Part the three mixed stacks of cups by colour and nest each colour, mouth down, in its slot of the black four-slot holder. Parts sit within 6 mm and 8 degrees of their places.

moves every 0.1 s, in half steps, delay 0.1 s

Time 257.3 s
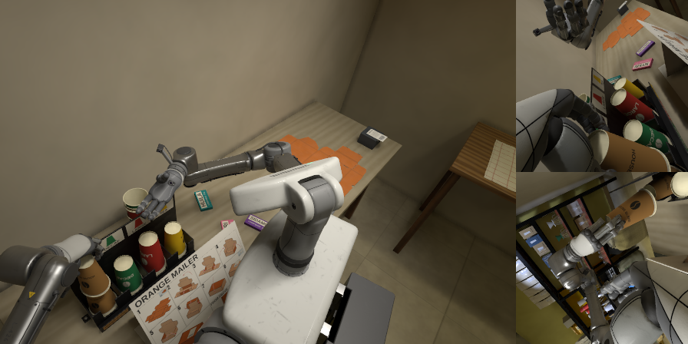C543 R448662395505436424458568440103t509490633i525611635m507612636r488613632e543682468 L405707363486598512458505409046t514480634i526418635m507417635r489454562e409673249

L494502507t498493499
L486510513497500499500t498493499
L480516518t498493499
L481530517t498493499
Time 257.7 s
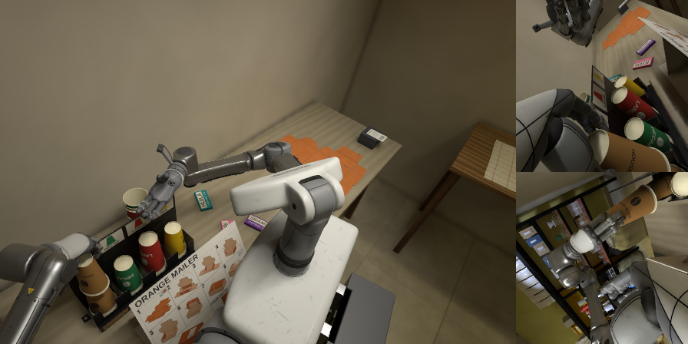C543 R448662395505436424458568440103t509490633i525611635m507612636r488613632e543682468 L403709365487598511458505409046t514480634i526418635m507417635r489454562e409673251

L491550509500500500500t498493499
L498566501t498493499
L502570499t498494499
L501572497t498494499
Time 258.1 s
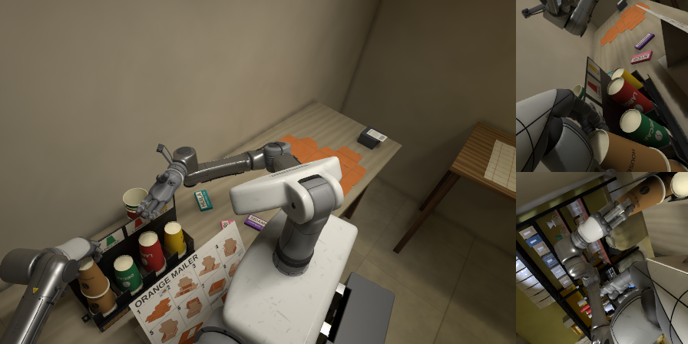C543 R448662395505436424458568440103t509490633i525611635m507612636r488613632e543682468 L400720367487599511458505409046t514480634i526418635m507417635r489454562e410678254

L502574499t498494499
L502574499t498494499
L504572498t498494499
L503562497t498493499
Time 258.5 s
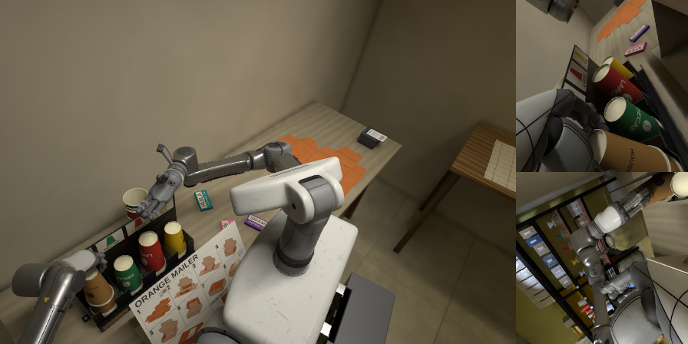C543 R448662395505436424458568440103t509490633i525611635m507612636r488613632e543682468 L400738368487599511458505409048t513482634i526418636m507416636r489454562e414688255

L503550497t498492499
L501534497t498491499
L502520499t499491499i500502500
L502510499t499490499
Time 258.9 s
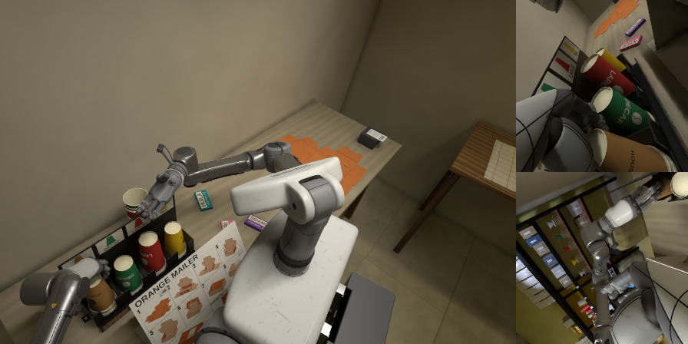C543 R448662395505436424458568440103t509490633i525611635m507612636r488613632e543682468 L401745367487598511458505409051t513484634i526417636m507415636r489454562e416691255

Lt499490499
L501500497t499490499
Lt499490499
Lt499489499
R500500500504502498500 L502500499t500495500i500501500m500503500
R496504506507504497500 Lt500499500i500500501m500501500
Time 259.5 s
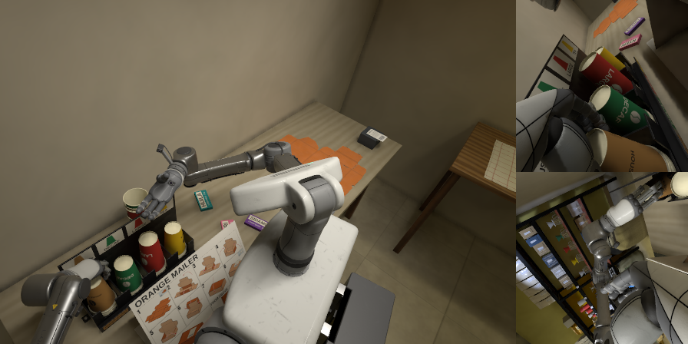C543 R448662395505436424458568440103t509490633i525611635m507612636r488613632e543682469 L401746367487598511458505409053t513484634i526417636m507414636r489454562e417692256

R487510515516508493500 L502502499t500501500i500499500m500499500
R474518525528514489500
R461526531538520483500 L501496497i500499500m500499500
R454532534545524477500 L501492497t500501500i500498500m500499500
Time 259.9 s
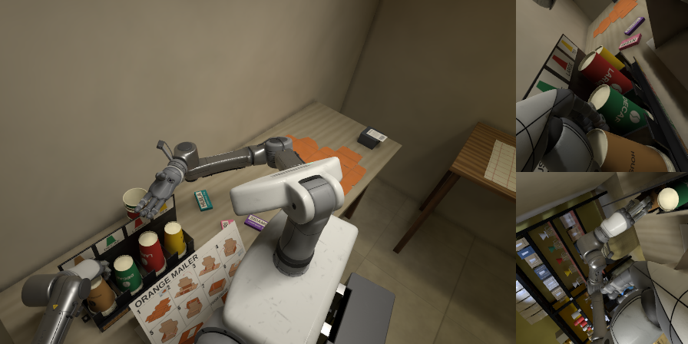C543 R443666399495448415459579454103t509490633i525611635m507612636r488613632e544672472 L401747367487598511458505409056t513486634i527415636m507412636r489454562e417692255

R451532538550526475500 L501484497t499505500i500495500m500495500
R449532538551528472500e469392519 L502472499t499507499i499491499m500493499r500502504
R449532538550526470500e461392511 L503454497t499509499i499489499m500491499r500502507
R450532540550524470500e448396502 L506436495t499505500m500495499r500502507
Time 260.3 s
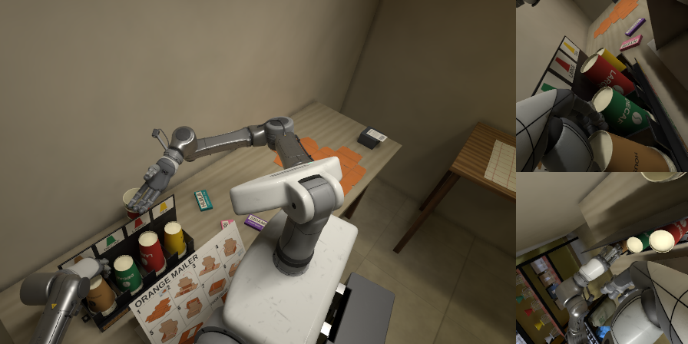C543 R432675407471482406471595491103t509490633i525611635m507613636r488613632e539652476 L401743367487598511458505409069t512492634i526408636m507406636r489455564e415689255

R453530541552522470500 L511420491i500497500r500501505
R457530541553522467500 L514408487
R462528542555520466500 L518396485
R465528544555516466500 L519386485501498497500r500500501
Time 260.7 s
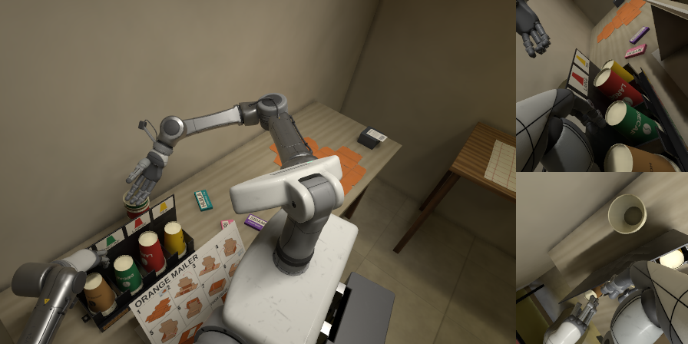C543 R421684416457524413494596529103t509490633i525611635m507613636r488613632e527632474 L403726365486598511458505409077t511496634i526403635m507403635r489457571e412680252

R471528546555514466500 L517378488503494492500
R473528547557514465500 L509374496508488488500
R477526550559512466500e403440441 L501372506513480481500
R479528551559512466500e401448433 L493372514517474475500e485456500
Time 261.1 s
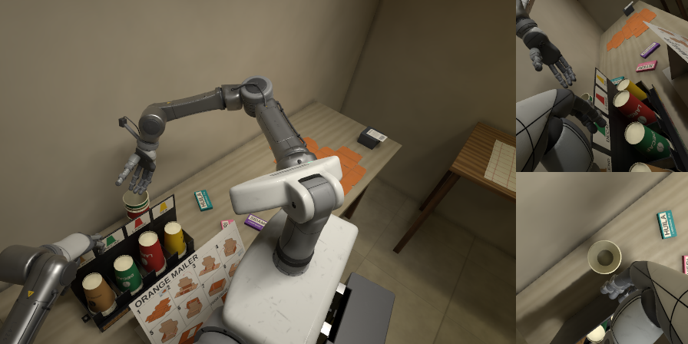C543 R416691427458559431517580558103t509490633i525611635m507613636r488613632e515621468 L405704364490599513462509408077t511496634i526403635m507403635r489457571e409672250

R483530550559512466500 L489370520522470470500
R485530549559512466500 L488370523523468470500
R487540543558510467500 L488372523523466468500
R490552535552510470500 L488372523523466468500
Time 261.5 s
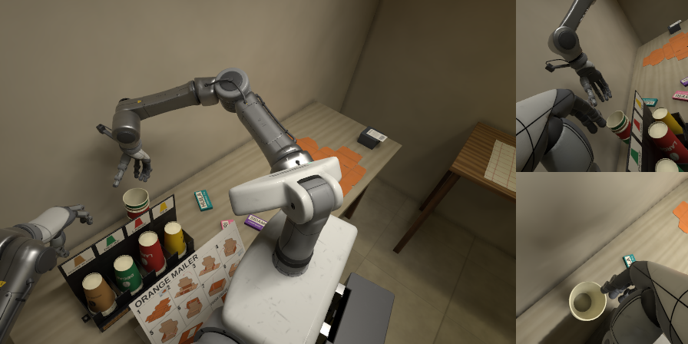C543 R411699442474592470540538583103t509490633i525611635m507613636r488613632e491612451 L403673369507596528489529405077t511496634i526403635m507403635r489457571e406662250

R495564522544510476500 L487374526523466470500
R500568509535508480500 L490374526523466470500
R504564500524506485500 L492380526522468470500
R507548497516504491500 L495392522519472474500
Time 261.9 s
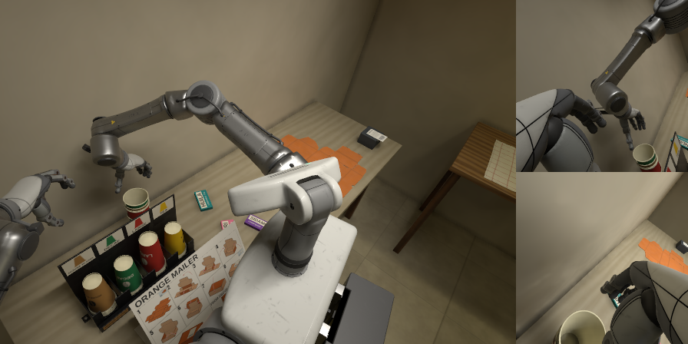C543 R410712448489599499550506587103t509490633i525611635m507613636r488613632e477620439 L401647375519587546521542412077t511496634i526403635m507403635r489457571e404656253

R507528497508502494500 L497414517516478482500
L499442512512484488500
L501468506507490492500
R503500497
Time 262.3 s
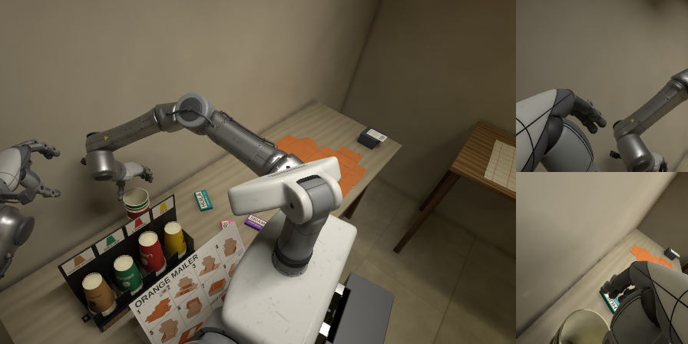C543 R411717448493600505551499586103t509490633i525611635m507613636r488613632e475623437 L399631378523579557539546420077t511496634i526403635m507403635r489457571e403653256

hold
hold
hold
hold
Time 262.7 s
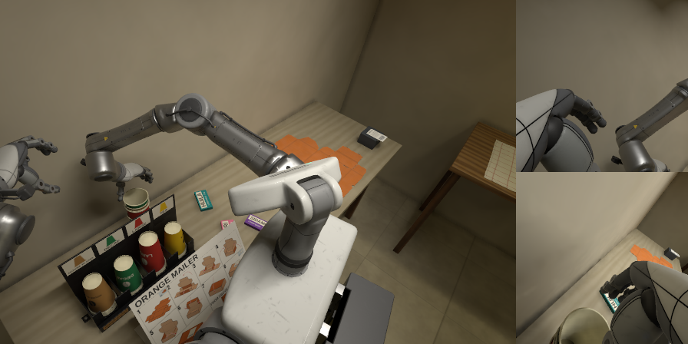C543 R411717447493600505551499586103t509490633i525611635m507613636r488613632e474623437 L399630378523578558540547421077t511496634i526403635m507403635r489457571e403653256

L505498502
R505498502 L506498504
hold
hold
hold
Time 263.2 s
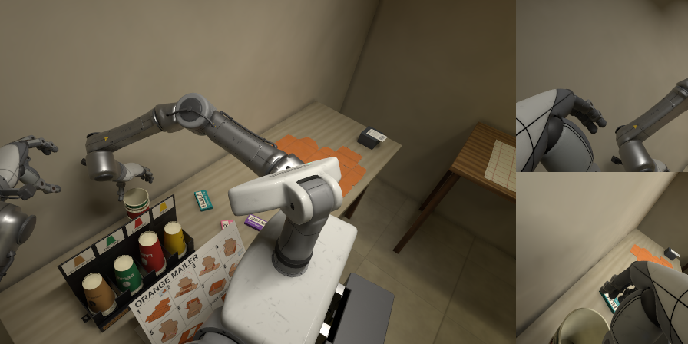C543 R411717448493600505551500586103t509490633i525611635m507613636r488613632e475623437 L400630379523578558540547421077t511496634i526403635m507403635r489457571e403653257

R503508501
R503520503
R503532503
R502536504
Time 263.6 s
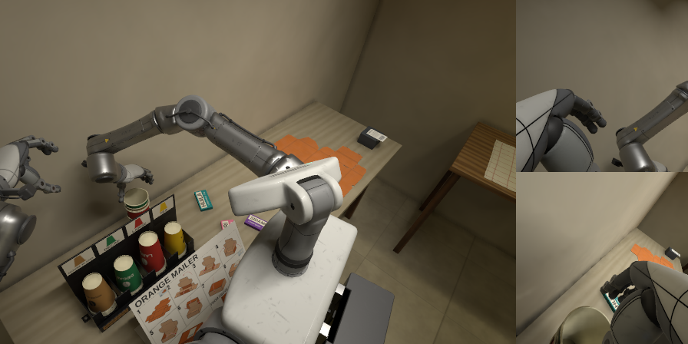C543 R411720448493600505551500586103t509490633i525611635m507613636r488613632e474625437 L400630379523578558540547421077t511496634i526403635m507403635r489457571e403653257

R503538503
R503534501499500503500
R504526498
R504516498
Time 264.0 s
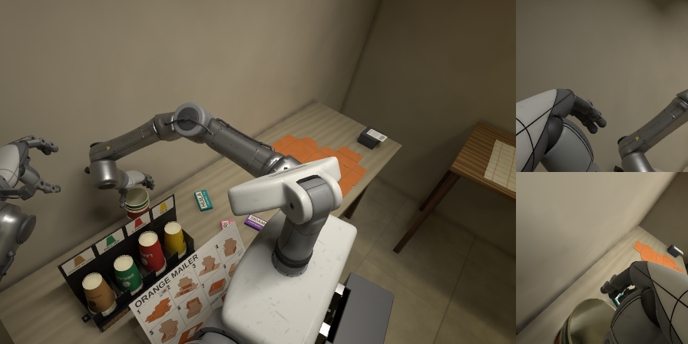C543 R411728448492600504551500586103t509490633i525611635m507613636r488613632e473631436 L400630379523578558540547421077t511496634i526403635m507403635r489457571e403653257

R504508500
hold
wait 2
R503500501t501506501i500498500m500497500r500497500
R503504501t501509501i500495500m500493500r500493500
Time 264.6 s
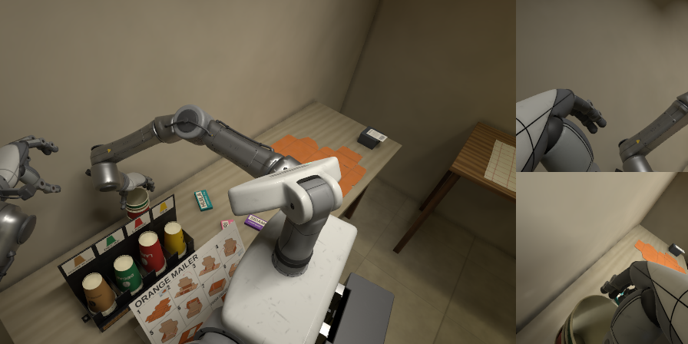C543 R411730448492600504551500586103t509490633i525611635m507612636r488613632e473632436 L400630379523578558540547421077t511496634i526403635m507403635r489457571e403653257

Rt502511501i500493500m500490500r500491500
Rt501509500i500495499m500490500r500490500
Rt499500500i500507498m500502500r500499500
Rt499503501i500505500m500504500
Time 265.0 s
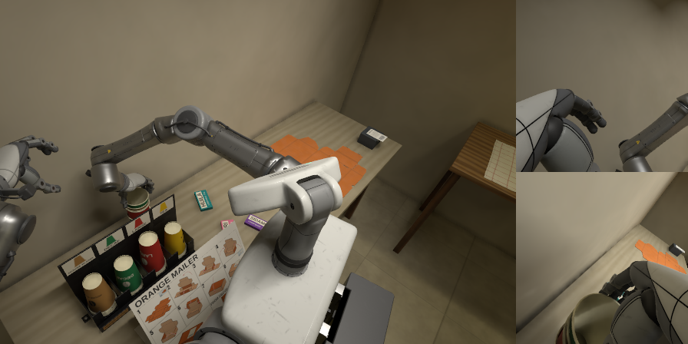C543 R411731448492600504551500586086t510500634i525603636m507602636r489603632e473633436 L400630379523578558540547421077t511496634i526403635m507403635r489457571e403653257

Rt500506501i500502501m500498500
Rt500508500i500494501r500497500 L504498500
Rt500506500i500495500
Rt500506500i500498500
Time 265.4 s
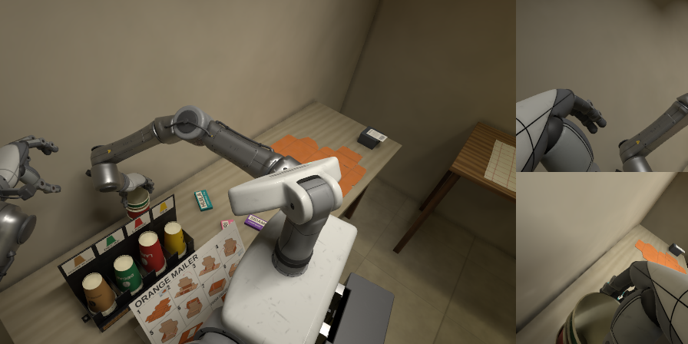C543 R411730448492600504551500586086t511502634i525605637m507603636r489602632e473633436 L400630379523578558540547421077t511496634i526403635m507403635r489457571e403653257

Rt500507500i500501499m500499500
Rt500507501i500501499
Rt500507501i500501499
R502494499t500506501i500501499
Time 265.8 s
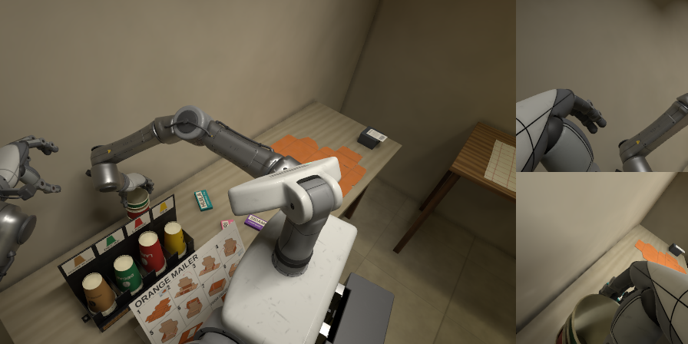C543 R411730448492600504551500586084t511503634i525604637m507602636r489601632e473633436 L400630379523578558540547421077t511496634i526403635m507403635r489457571e403653257

R502486499t500506500i500501499
R504474500t500506500i500501499
R504456500t500505500i500501499
R504442500t499505500i500501499
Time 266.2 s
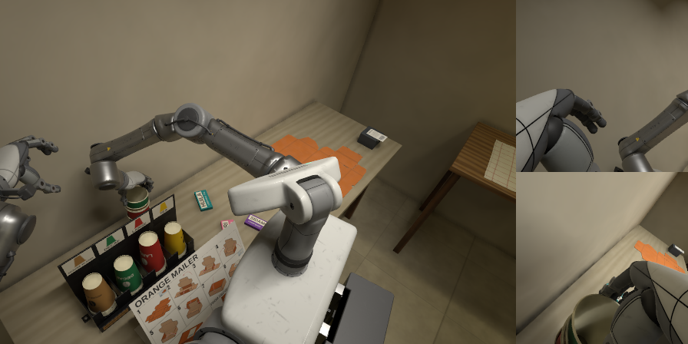C543 R411726448492600504551500586083t511504634i525604637m507602636r489601632e474629437 L400630379523578558540547421077t511496634i526403635m507403635r489457571e403653257

R504444500t499505500i500501499
R504458500t499505500i500501499
R502476499t499505501i500501499m500498500r500499500
Rt499504501i500501499
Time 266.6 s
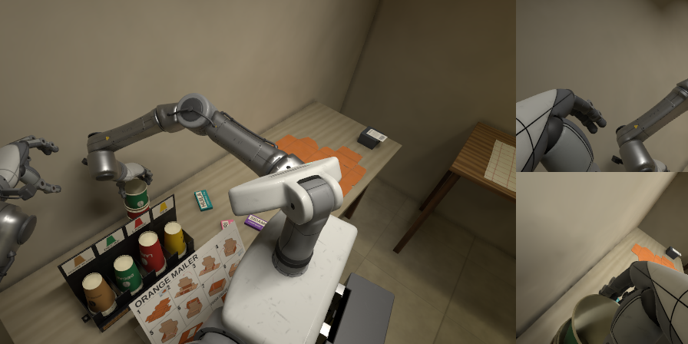C543 R411717448492600504551500586082t511504634i525604637m507602636r489601632e475623438 L400630379523578558540547421077t511496634i526403635m507403635r489457571e403653257

Rt499505500i500502499
Rt499505500i500502499
R504496500t499505500i500502499 Lt500501500i500498500m499498500
R504486500t499505500i500502499 L509504505t499505500i500495500m499495500
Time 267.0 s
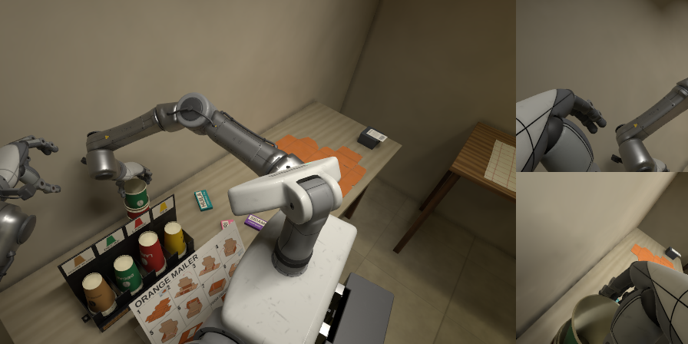C543 R411717448492600504551500586081t511505634i525603637m507601636r489600632e475623438 L400630379523578558540547421077t511496634i526402635m507402635r489457571e403653257

R503470501t499505500i500502499e497486493 L513510509t499508500i500492500m500492500
R503444501t499504500i500502499 L516516517t498510500i500492500m500490500
R504418500t498504500i500502499 L517520519t499509499i500491499m500490500
R504394500t498504500i500502499 L516518517t499506499
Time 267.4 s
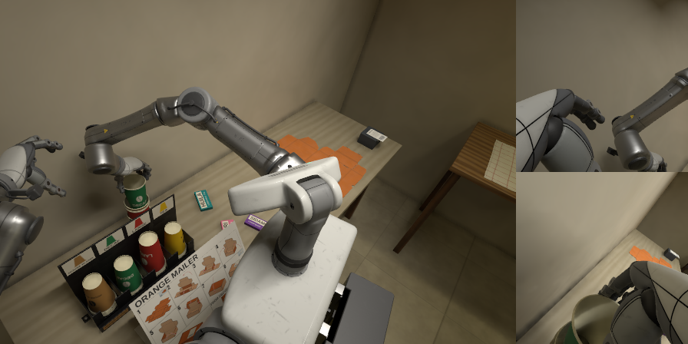C543 R410706448492600504551500586081t511505634i525603637m507601636r489600632e477616438 L402634382523578558540547421100t509507634i526391635m507390635r489457571e403656259

R505386498498502501500t498504500i500502499 L515514513
R506394493491502504500t498504500i500502499 Li500499500
R507412492482502508500t498504500i500502499 L505502502
R511438486468502517500t498504500i500502499
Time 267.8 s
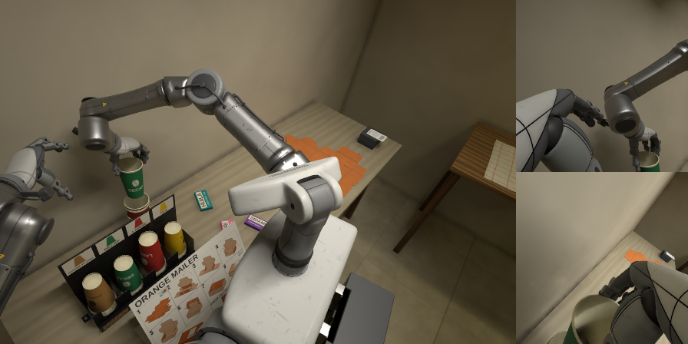C543 R411685447489599498552507585080t511505634i525603637m507601636r489600632e484604440 L403636383523578558540547421104t509510633i526388635m507388635r489457571e403658260

R514462483458502524500t498504500i500502499
R517480479449502528500t498504500i500502499
R519490478446502531500t498504500i500502499
R519492474442504533500t498504500i500502499e579534572
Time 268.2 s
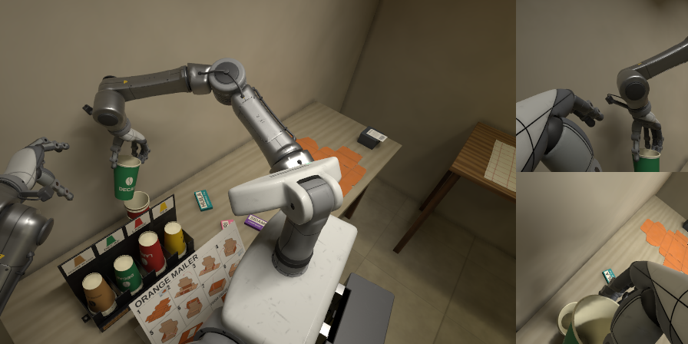C543 R412679441470589467548544576080t511505634i525603637m507601636r489600632e499604454 L403636383523578558540547421104t509510633i526388635m507388635r489457571e403658260

R518494472442504533500t498504500i500502499e578540565
R517496470442502533500t498504500i500502499e575556563
R515496471443502535500t498504500i500502499
R515498471443502535500t498504500i500502499
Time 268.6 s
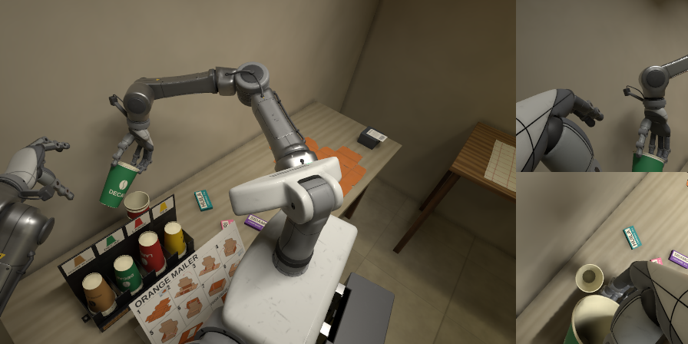C543 R414676434450560438534580550080t511506634i525603638m507601636r489600632e516613467 L403636383523578558540547421104t509510633i526388635m507388635r489457571e403658260

R515498469443504535500t498504500i500502499
R516500467444504536500t498504500i501502499
R515500465444504536500t498504500i501502499
R515500465444502536500t498504500i500502499
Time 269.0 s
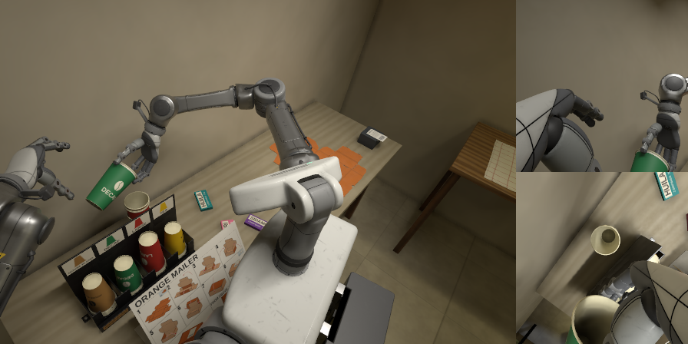C543 R416674426439518423512598514079t511506634i525602638m507601636r489600632e531630475 L403636384523578558540547421104t509510633i526388635m507388635r489457571e403658260

R512500464445502538500t498504500i500502499
R511502462445504538500t498504500i500502499
R510502460445504538500t498504500i500502499
R510502458445504538500t498504500i500502499e527660477
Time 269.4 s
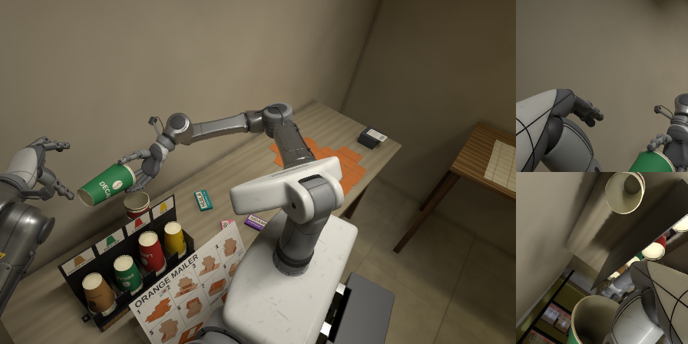C543 R418672419438473426485596477079t511506634i525602638m507601636r489600632e540655476 L403636384523578558540547421104t509510633i526388635m507388635r489457571e403658260

R508500459447504537500t498504500i500502499r500499500
R508500464452504535500t498504500i500502499
R506500469459504530500t498504500i500502499
R504500476468504521500t498504500i500502499
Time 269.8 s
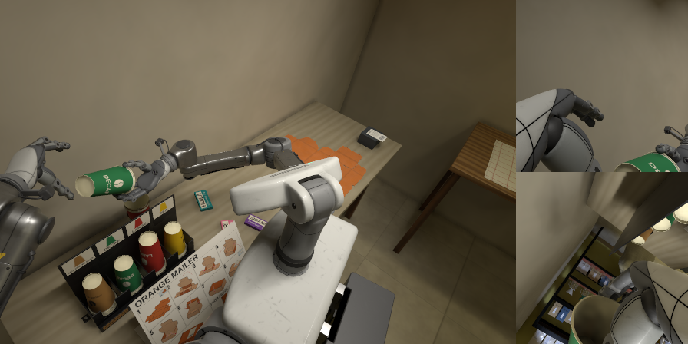C543 R420670413448437442463578449079t511506634i525602638m507601636r489599632e543685467 L403636384523578558540547421104t509510633i526388635m507388635r489457571e402658260

R503500483478502514500t498504500i500502499
R504500489t498504500i500502499
Rt498504500i500502499
Rt498504500i500502499
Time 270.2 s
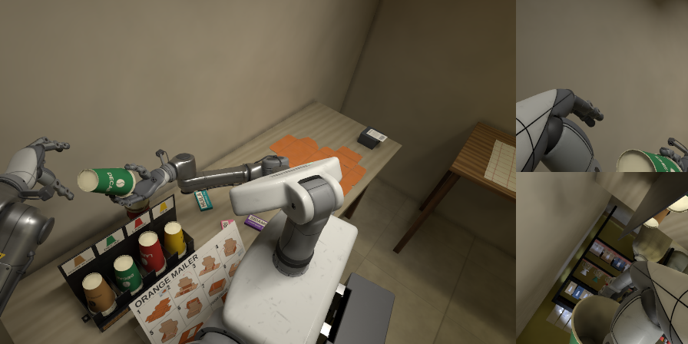C543 R420669411452429449458570442079t511506634i525602638m507601636r489599632e543694462 L403636384523578558540547421104t509510633i526388635m507388635r489457571e402658260

R502500499t498504500i500502499
Rt498504500i500502499
Rt498504500i500502499
R501498497t498504500i500502499 L501498497
R500498496t498504500i500502499 L500498496
Rt498504500i500502499
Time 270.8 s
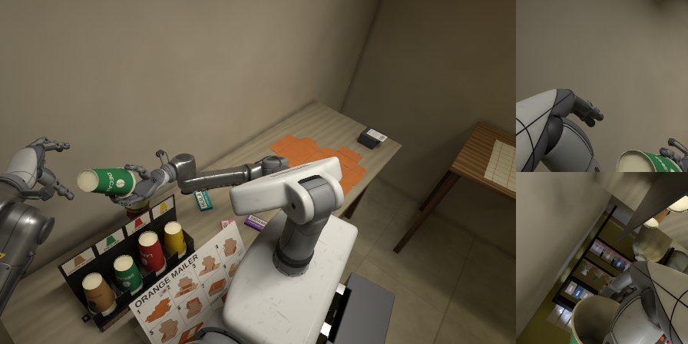C543 R420670411452429449458570442079t511506634i525602638m507601636r489599632e543694462 L403636384523578558540547421104t509510633i526388635m507388635r489457571e403658260

Rt498504500i500502499
Rt498504500i500502499
Rt498504500i500502499
Rt498503500i500502499 L507502497500496500500
Rt498503500i500502499 L514506496500490500500
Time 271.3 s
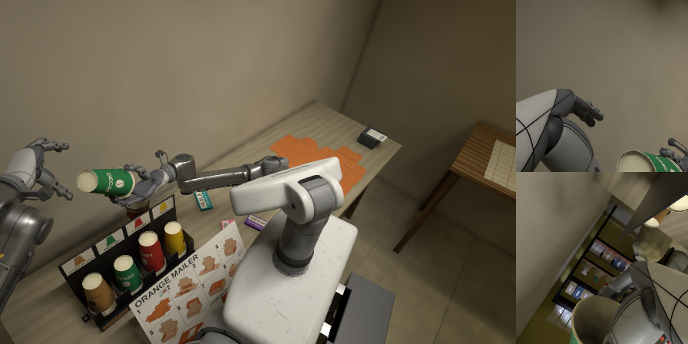C543 R420670411452429449458570442079t511506634i525602638m507601636r489599632e543694462 L403636383523578558540547421104t509510633i526388635m507388635r489457571e403658260

Rt498504500i500502499 L523514494502482499500
Rt498504500i500502499 L535520491502474499500
Rt498503500i500502499 L537518490504472498500
Rt498503500i500502499 L530514493504476498500
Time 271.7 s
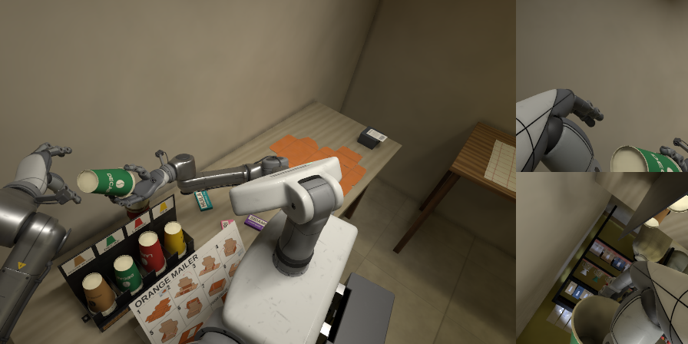C543 R420670411452429449458570442079t511506634i525602638m507601636r489599632e543694462 L408639382514578561551547428104t509510633i526388635m507388635r489457571e404664260

Rt498503500i500502499 L520510495502484499500
R502500499t498504500i500502499
Rt498504500i500502499
Rt498503500i500502499
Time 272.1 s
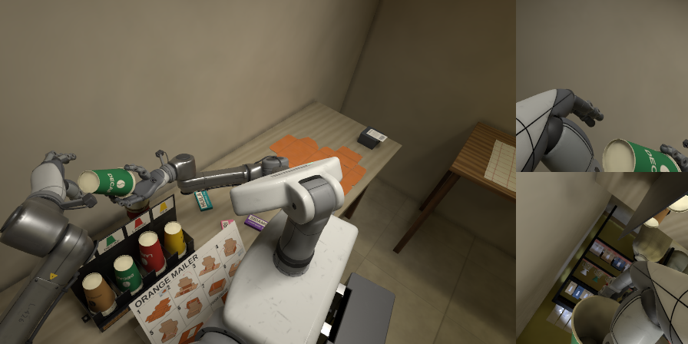C543 R420670411452429449458570442078t511506634i525602638m507601636r489599632e543694462 L410641382509577564559548435104t509510633i526388635m507388635r489457571e404667262

Rt498503500i500502499
Rt498503500i500502499 L505502502t501494501i500506501m500504500
Rt498504500i500502499 L509508509t501491501i500509501m500508500
Rt498504500i500502499 L511518519t502489500i500511500m500510500
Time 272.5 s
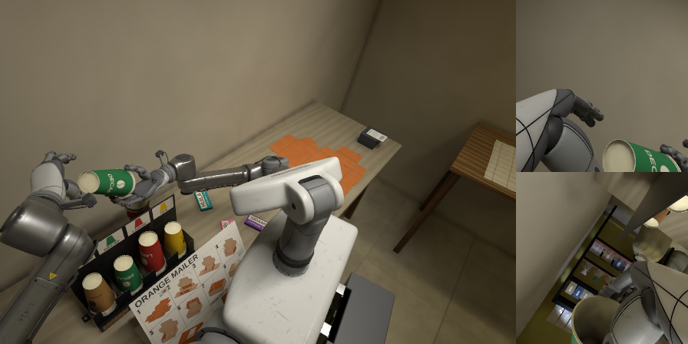C543 R420670411452429449458570442078t511506634i525602638m507601636r489599632e543694462 L411641382509577564558548434099t509506634i526392636m507390635r489457571e404667263

Rt498503500i500502499 L512528527t502490500i500510500m500510501
Rt498503500i500502499 L513530529t502490500i500510500m500510500
Rt498503500i500502499 L513524523t502490500i500510500m500511500
Rt498503500i500502499 L508514512t502490500i500510500m500511500
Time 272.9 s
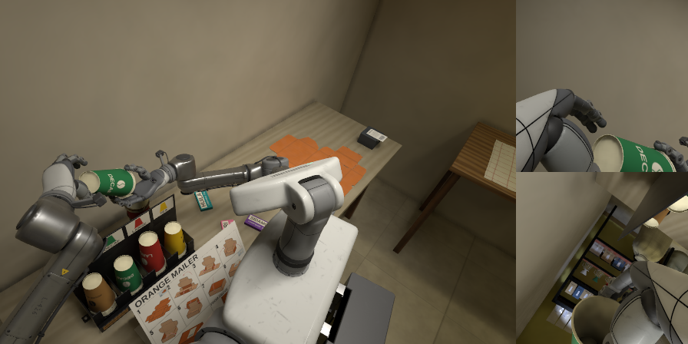C543 R420670411452429449458570442078t511506634i525602638m507601636r489599632e543694462 L413647388509577563558548434072t511493634i526406636m507404635r489457571e405672268

Rt498503500i500502499 Lt502490500i500510500m500511500
Rt498504500i501502499 Lt501496500i500505500m500505500
Rt498504500i501502499 Lt500501500i500501500m500501500
Rt498504500i500502499 Lt500496500i499501500m500501500r500500499
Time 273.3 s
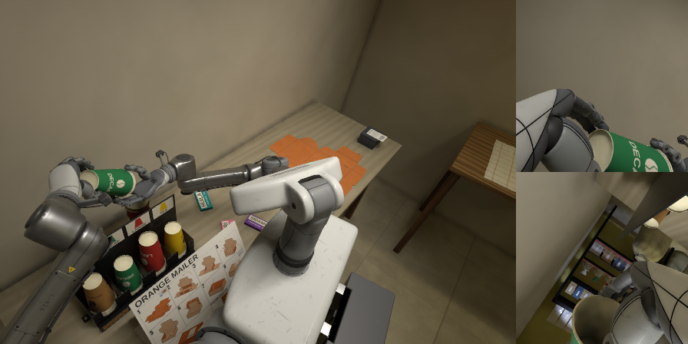C543 R420670411452429449458570442079t511506634i525602638m507601636r489599632e543694462 L413648389509577564558548434057t512487634i526415636m507413636r489457571e405673269

Rt498504500i500502499 L502500499t500492499i499503499m500503499r500500497
Rt498504500i500502499 Lt500492499
Rt498504500i500501499 Lt500492499i500505499m500505499r500500497
Rt498504500i500501499 Lt500493500i500505500r500500497
Rt498504500i500501499 Lt500493500r500500497
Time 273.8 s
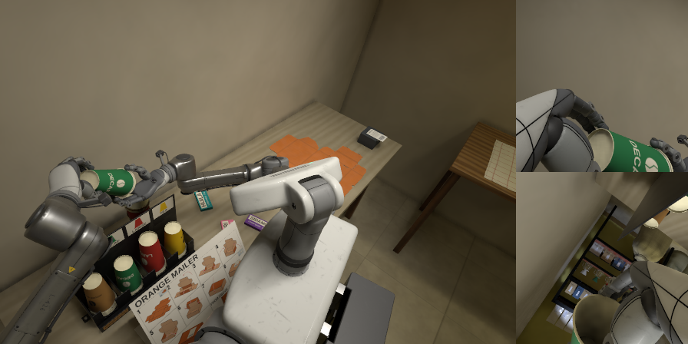C543 R420670411452429449458570442079t511506634i525603637m507601636r489599632e543694462 L413648389509577564558548434054t513485634i526416635m507414635r489457567e405673269

Rt498504500i500501499 Lt500493500m500503500r500500497
Rt498504500i500501499
Rt498504500i500501499 Lt500493500r500499498
R501496497t499502500 Lt500493499r500499498
R500496496t500501500i500501500 L501498497
R500496496t500499500m500501500r500501500 L500498496t500494499r500499499
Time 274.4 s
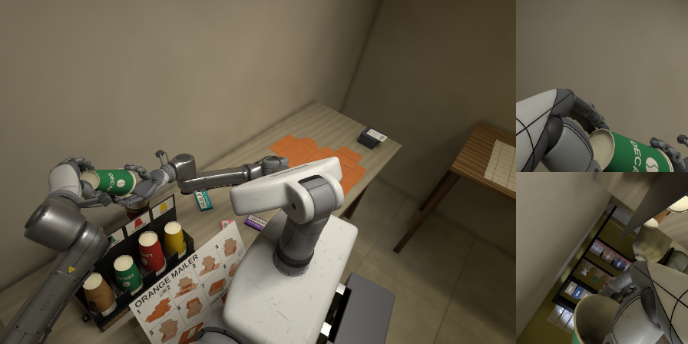C543 R420670411452429449458570442080t511505634i525603637m507601636r489599632e543694462 L413648389509577564558548434053t513484634i526416636m507414635r489456563e405673269

R500496496 Lt500494499r500498499
Rt500499500i500499500m500502500r500502500 L503498497t500494500
Rt500498500m500502500r500502500 L503496497t500494500
R504500500t499495500m500506500r500506500 L502494495t500494500
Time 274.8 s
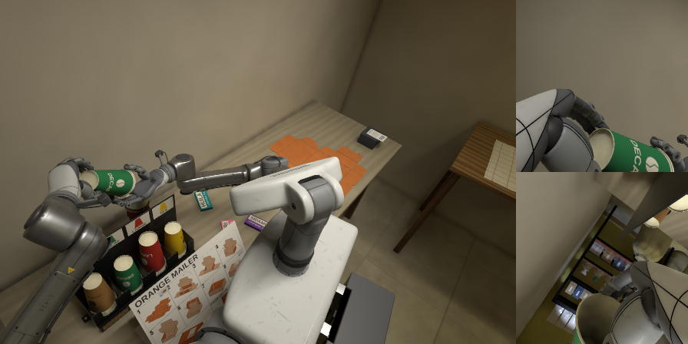C543 R419669410452429449458570442083t511504634i525604637m507602636r489601632e542694462 L413648388509577564558548434052t513484634i526416636m507415635r489454562e405673269

R506504504t498487499i500504499m500510500r500510500 L499490489t500494499
R509512509502500499500i500507499r500510500 L499488483499504503500t499494499
R511518515508500494500t499493499i500507499 L499490478496510506500t499494499
R510522522518498487500 L503502479492518512500t500493499i499506499m500504499
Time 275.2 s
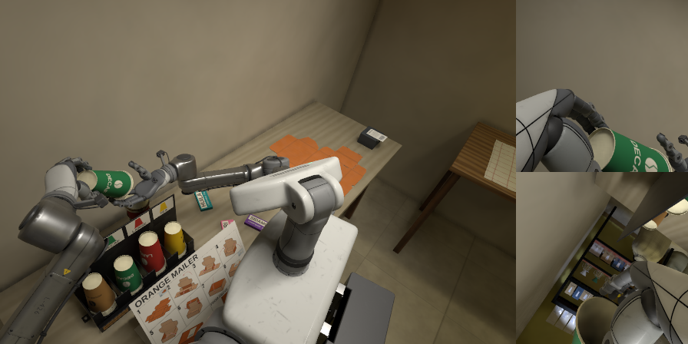C543 R421671412451430448458571443103t509491633i525609636m507612636r488612632e543694462 L413647386509577563556548433052t513484634i526416636m507415635r489454562e405672267

R504522529530498480500t500499500i500502500 L512522479489530518500t500493499
R498522534540498471500i500502500 L519542485483540525500t500493500
R491520533548500465500e478356552 L525556487478548530500t500492500m500502500
R485520531552502461500e464342543 L528562489477552530500t500492500
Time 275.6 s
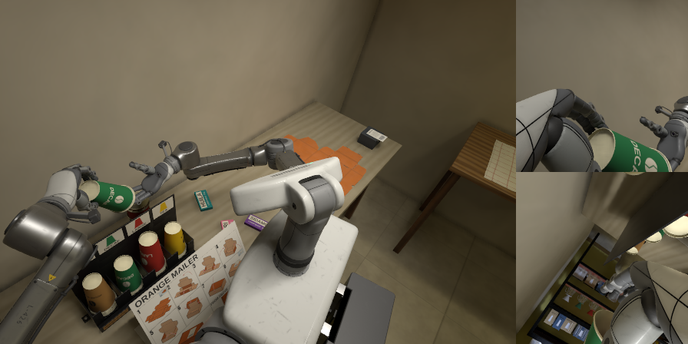C543 R420678419440457432476590464103t509490633i525612635m507612636r488613632e544671473 L416655382510586550526546415051t513484634i526417635m507416635r489454562e404664257

R483520530552502461500e453350526 L528566489477552532500t499492499
R482520528552502461500r500500499e439356510 L530566489477552532500t499492499
R480518529554502460500 L533566490476554533500t499493499
R480518529554502460500 L533566490475554531500t499493499
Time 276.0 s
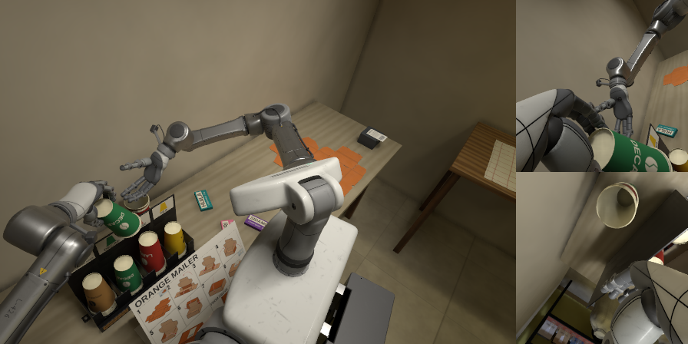C543 R416685425433502426503600500103t509490633i525612635m507612636r488613631e534642476 L422670380504595532482533407050t513483634i526417635m507416635r489454562e403656257

R481518526554500460500 L533568490475552531500t499493499
R483518525553498458500 L527570492478548530500t499493499i500505500
R483516525554498460500 L519576498483540525500t499493500
R485518525554496460500 L506584504488528517500t499493499
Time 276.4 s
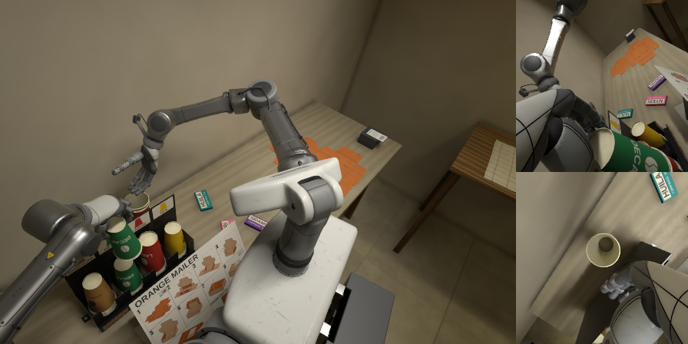C543 R412691432440546435530589536103t509490633i525612635m507612636r488613631e518622470 L426685378492598518447511416050t513483634i526418636m507416635r489454562e401654264

R487520526554494460500 L492592510492516510500t499493499
R487520526555492462500 L482590515496508506500t499493499e505542522
R489520525554492464500 L481584515t499493499e507540516
R493522523554490464500 L486566513t498494499
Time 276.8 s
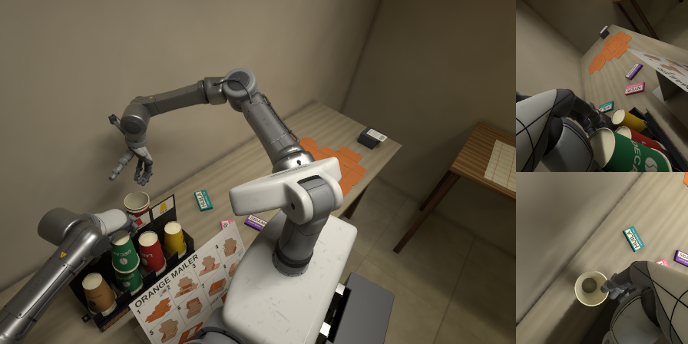C543 R410697441460581457548558566103t509490633i525612635m507612636r488613631e500612458 L423704381488598515440505420050t513483634i526418636m507416635r489454562e402662269

R495526522554490464500 L491544509t498494499
R496536520551490468500 L495522504t498493499
R499554512545492473500 L500508500t498493499
R499570503538494478500 Lt498493499
